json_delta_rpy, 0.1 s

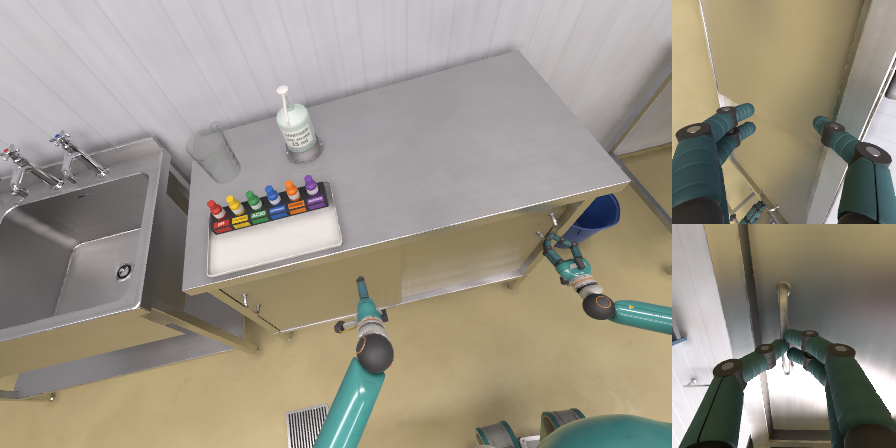R 654 -239 633, 99 -3 -11, 3 100 1, 0, tips 0 -5 143, 12 8 146, -12 10 145. L 545 388 832, 74 -1 -68, 68 1 74, 65, tips 0 41 145, 12 -40 147, -12 -40 147. Base. Camera 260 365 1665, 53 6 -85, -17 -97 -18

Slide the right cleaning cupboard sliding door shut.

{"right": {"grip": 0.08, "thumb": {"thumb_x": 0.0, "thumb_y": -7.1, "thumb_z": 0.6}, "index": {"index_x": 0.0, "index_y": 6.5, "index_z": 0.5}, "middle": {"middle_x": 0.0, "middle_y": 5.4, "middle_z": 0.7}}, "left": {"grip": 0.52}}
